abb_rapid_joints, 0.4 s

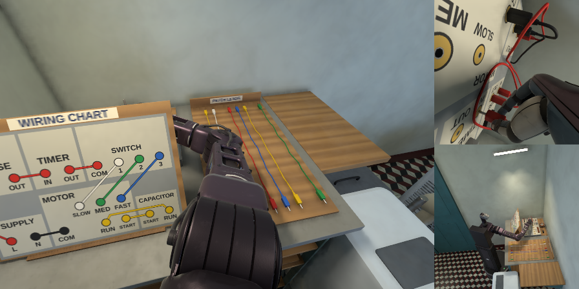R joints 7 65 5 82 -104 32 94, 543 -540 72, 65 -60 -47, 67 74 -1, 2, tips 16 28 104, 16 47 106, 6 38 53, -8 36 47, -18 35 43. Torso joints 577. Base. Head -80 42. Camera 65 -86 485, 13 -73 -67, -98 -17 0
MoveAbsJ [7.5,64.9,4.8,82.4,-104.1,31.5,94.0], vmax, fine, tool0;
g_MoveTo 1.9;
Set_thumb [16.0,27.9,104.4];
Set_index [16.2,46.8,105.7];
Set_middle [5.8,38.0,52.5];
Set_ring [-8.4,36.0,46.6];
Set_little [-18.3,35.1,43.0];
Set_torso [577.3];
Set_base [0.0,0.0,0.0];
Set_head [-80.0,42.0];

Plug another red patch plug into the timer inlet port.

MoveAbsJ [7.6,64.5,4.6,81.8,-103.7,31.3,93.1], vmax, fine, tool0;
g_MoveTo 0.0;
Set_thumb [18.0,45.2,98.2];
Set_index [16.6,28.1,96.8];
Set_ring [-8.6,35.4,47.1];
Set_little [-17.8,34.4,43.7];
Set_base [0.1,0.1,0.0];
